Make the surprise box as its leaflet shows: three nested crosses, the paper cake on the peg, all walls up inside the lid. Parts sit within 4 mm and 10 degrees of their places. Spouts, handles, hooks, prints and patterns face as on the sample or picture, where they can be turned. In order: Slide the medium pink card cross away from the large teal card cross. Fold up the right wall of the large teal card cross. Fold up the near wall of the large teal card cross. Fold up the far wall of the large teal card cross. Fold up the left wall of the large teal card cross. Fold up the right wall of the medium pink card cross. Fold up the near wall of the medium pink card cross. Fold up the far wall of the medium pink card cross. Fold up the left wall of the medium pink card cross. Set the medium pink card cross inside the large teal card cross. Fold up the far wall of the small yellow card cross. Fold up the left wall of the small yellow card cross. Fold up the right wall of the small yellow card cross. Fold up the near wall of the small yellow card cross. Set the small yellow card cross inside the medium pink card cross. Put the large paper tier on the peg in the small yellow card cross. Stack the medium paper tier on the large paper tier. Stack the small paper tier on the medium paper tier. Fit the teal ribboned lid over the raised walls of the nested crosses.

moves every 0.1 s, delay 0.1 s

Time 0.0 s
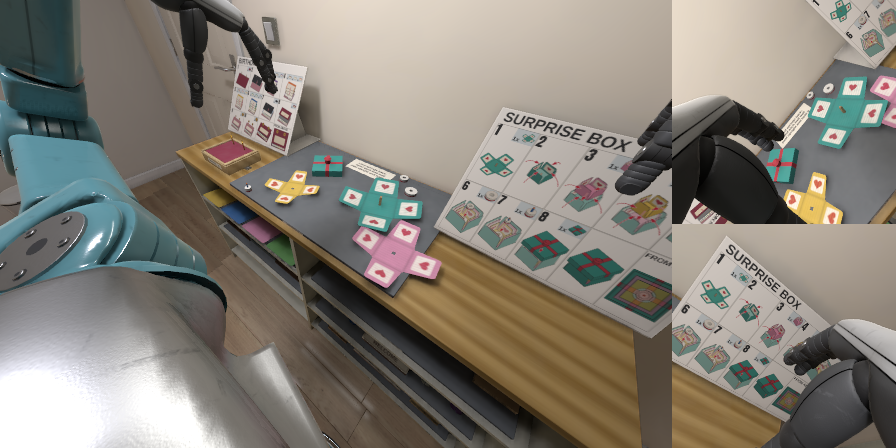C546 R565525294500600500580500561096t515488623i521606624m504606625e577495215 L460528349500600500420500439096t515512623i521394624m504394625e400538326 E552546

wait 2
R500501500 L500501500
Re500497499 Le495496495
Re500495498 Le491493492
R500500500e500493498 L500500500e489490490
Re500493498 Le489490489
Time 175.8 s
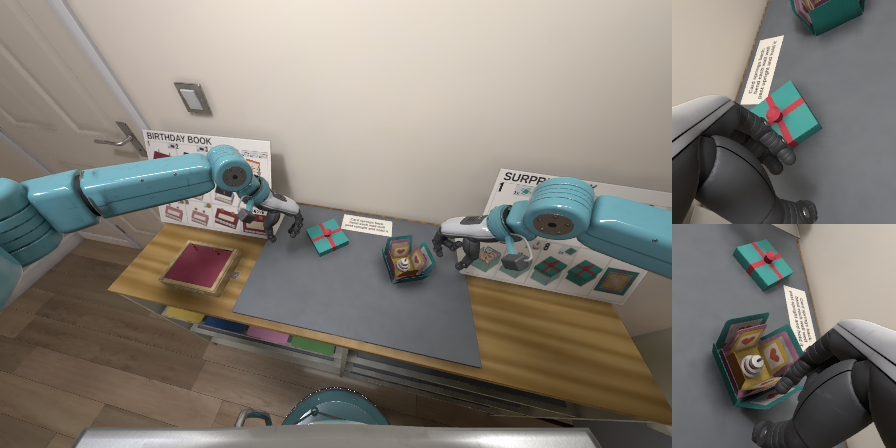C551 R564612316510598485441518579019t515523624i515570625m506544574e627553257 L467619339484597483419477447039t515480624i521426625m504426625e397552292 E500550

R514492489497506497500 L543515528509500492500e531514513
R513493490497506498500 L540515526510501491500e528516510
R511493491498505498500 L536515523510501491500e525517506
R509494492498504498500 L528517519507500494500
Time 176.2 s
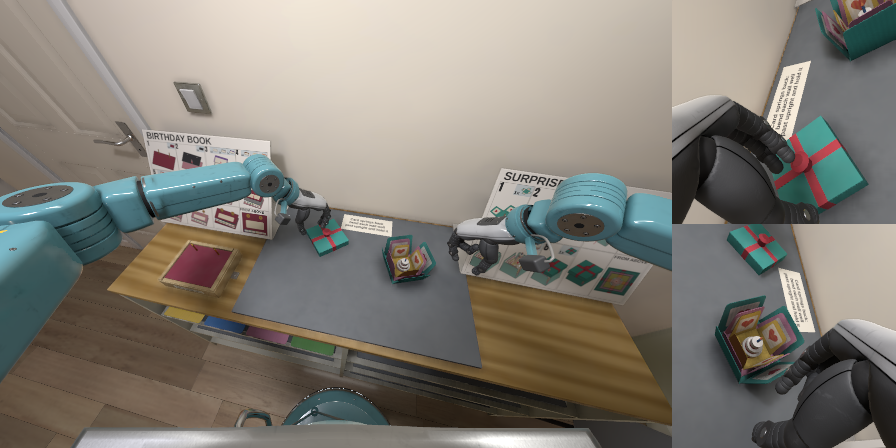C551 R569608311512597480448523583019t515523624i515570625m506544574e629550252 L484625350496600495416493446042t515482625i521425626m504425625e409558297 E500550

R507495494498503499500 L520517514504500497500
R504498496 L511512508
R501499499 L503504504501500499500
hold
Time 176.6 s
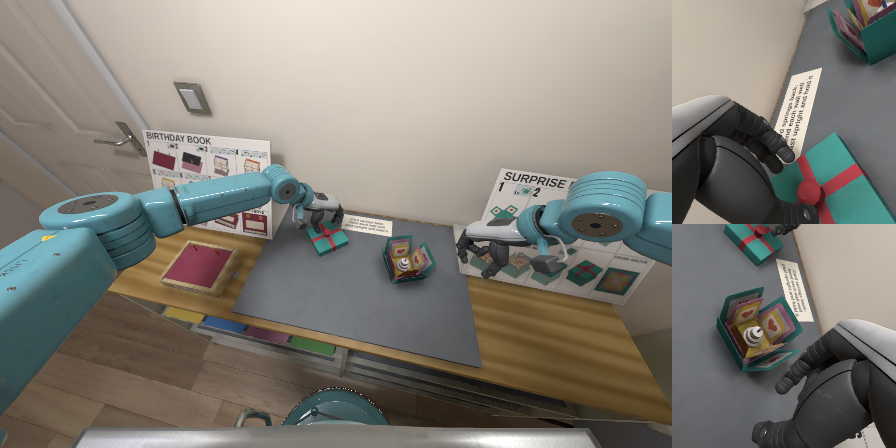C551 R572606309512597478452525584019t515523624i515570625m506544574e630548250 L492630355500600500416500446042t515482625i521425626m504425625e418564299 E500550

L499500500
hold
L500505500
L499513500
R500500500 L499518500
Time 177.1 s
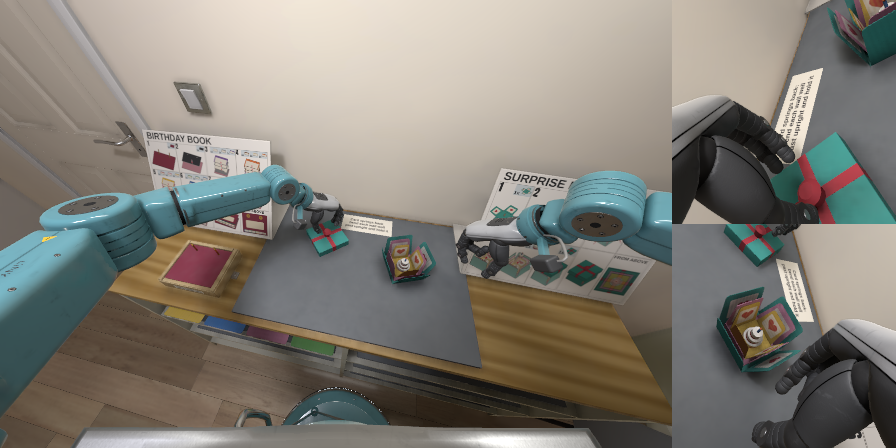C551 R572606309512597478452525584019t515523624i515570625m506544574e630548250 L492631356500600500416500446042t515482625i521425626m504425625e418564299 E500550

L500517500
L500512500
L500506500
L500502500
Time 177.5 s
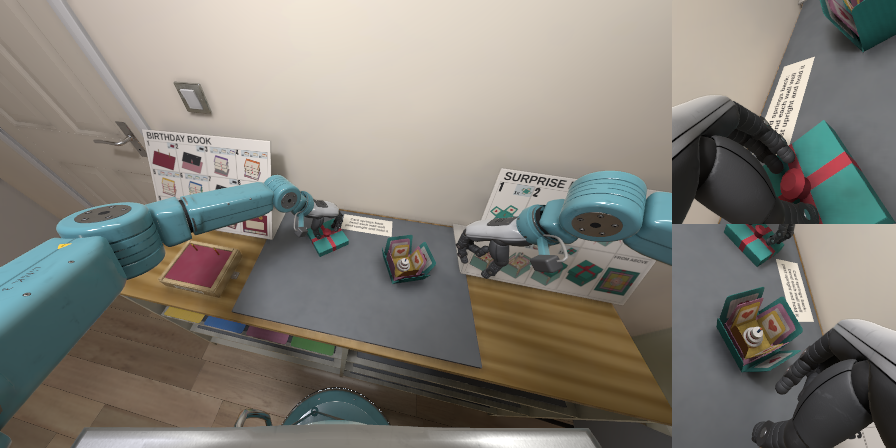C551 R572606309512597478452525584019t515523624i515570625m506544574e630548250 L492637356500600500416500446042t515482625i521425626m504425625e420568298 E500550

hold
hold
Lt500496500i500503500m500503500
Lt500494500i500506500m500505500
Lt500494500m500505500
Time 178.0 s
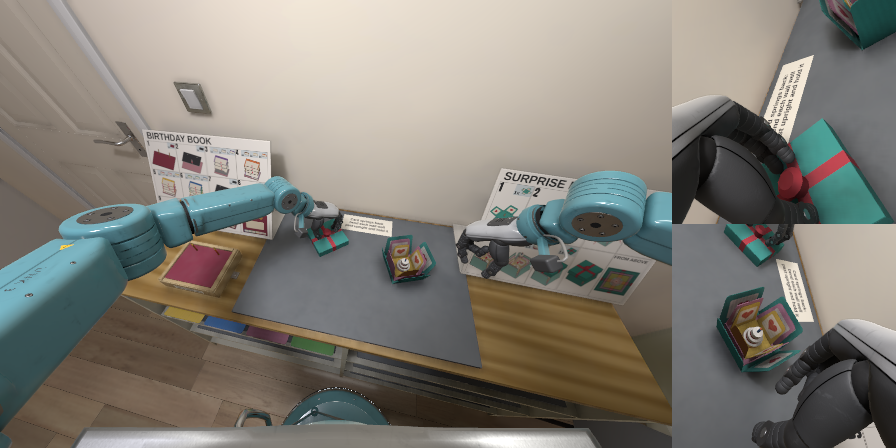C551 R572606309512597478452525584019t515523624i515570625m506544574e630548250 L492638356500600500416500446037t515479625i521427626m504427625e420568298 E500550

Lt500494500i500506500m500505500
Lt500495500i500506500m500505500
Lt500495500i500506500m500505500
Lt500495500i500506500m500505500
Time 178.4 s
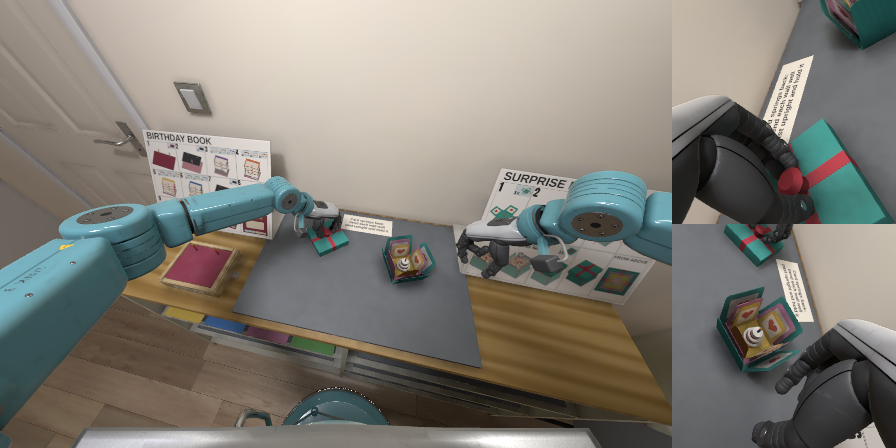C551 R572606309512597478452525584019t515523624i515570625m506544574e630548250 L492638356500600500416500446025t515473625i521434626m504433626e420568298 E500550

Lt500495500i500506500m500505500
Lt500495500i500506500m500505500
Lt500500499i500501500m500505500
Lt500500499m500506500
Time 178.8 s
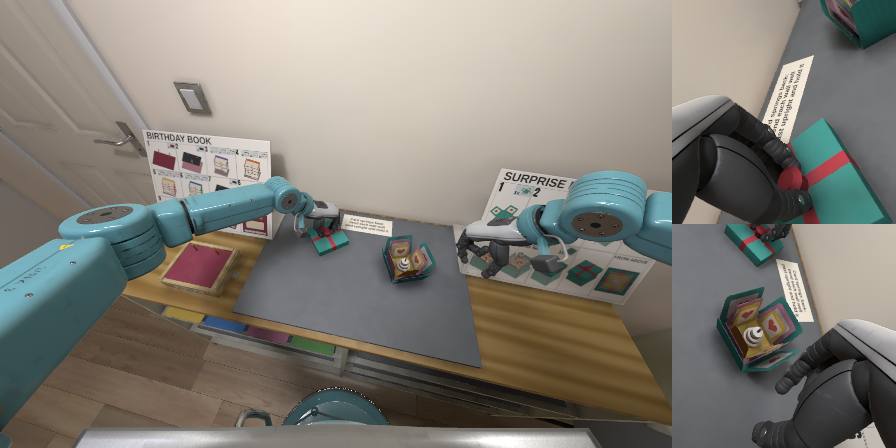C551 R572606309512597478452525584019t515523624i515570625m506544574e630548250 L492638356500600500416500446016t515470625i521438626m504439626e420568298 E500550

Li500500499m500506500
Lt500497499i500504499m500500499
Lt501491498i500507498m500501498
Lt501485496i500510497m500502498
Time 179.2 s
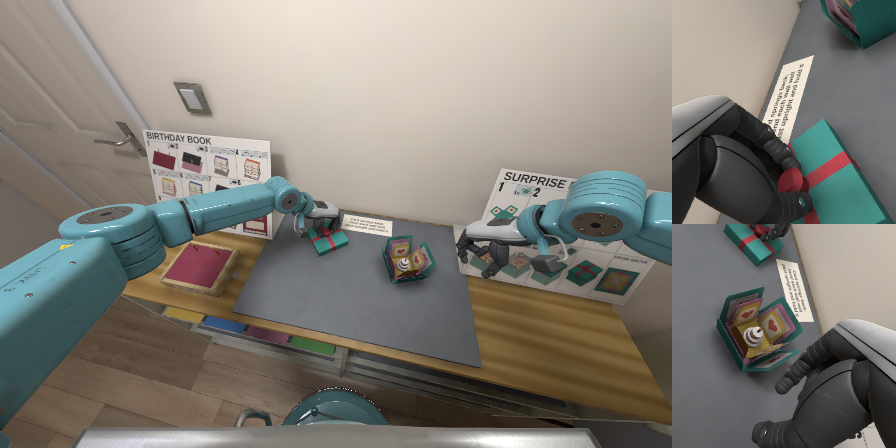C551 R572606309512597478452525584019t515523624i515570625m506544574e630548250 L492638356500600500416500446015t515471624i521439626m504442626e420568298 E500550

Lt501485496i500510497m500504498
R500500500500501500500 L500499500t501488497i499508497m500503499
R500501500501503502500 L500496500
R501503501502506505500 L500492500t501489497
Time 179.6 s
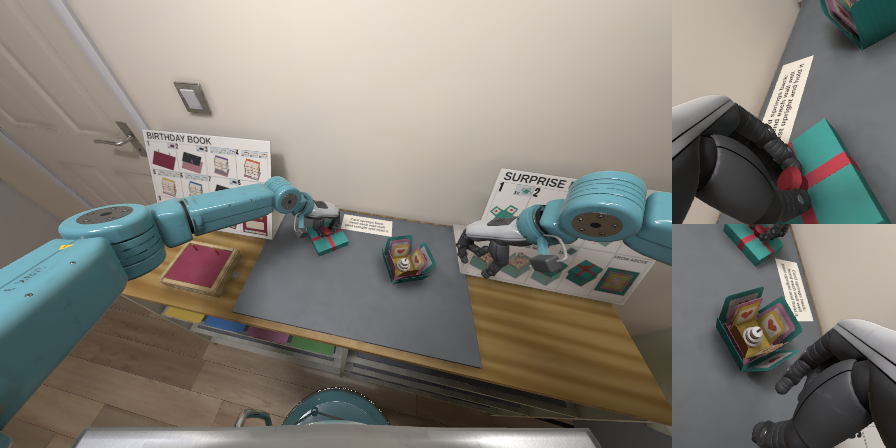C551 R572606309512597478452525584019t515523624i515570625m506544574e630548250 L492638356500600500416500446013t515469624i521440625m504442625e420568298 E500550

R501505501502509508500 L500488500
R500507501503512510500 L500484500
R500507502503513511500 L502484500
R500507501504513512500 L504485499
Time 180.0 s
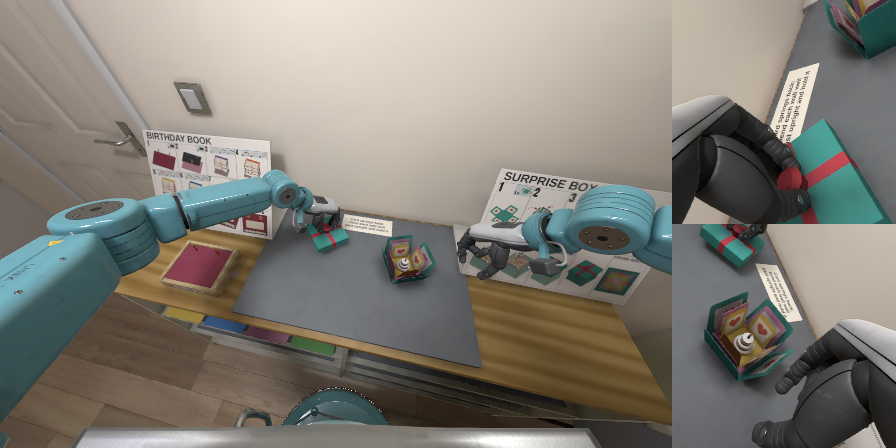C551 R571609309497598481462517591019t515523624i515570625m506544574e632547245 L492632356500600500416500445013t515469624i521440625m504442625e419566298 E500550

R500507501504514512500 L508485497
R500508501504514512500 L511482495500501500500e502488505
R500508502503514511500 L517482493500502499500
R500508502503514511500 L520484492499503498500
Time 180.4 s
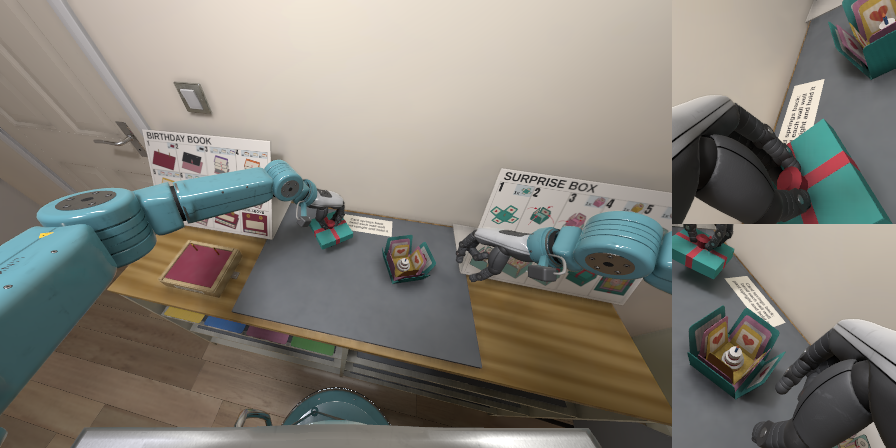C551 R570612310478597489479507598019t515523624i515570625m506544574e633545240 L495626354500600500416500446013t515469624i521440625m504442625e419562299 E500550

R500508501504514512500 L523488490498505497500
R500508501504514512500 L524490490498507496500
R500508501504514512500 L526492490498507496500
R499508501504514511500 L527494490498506497500
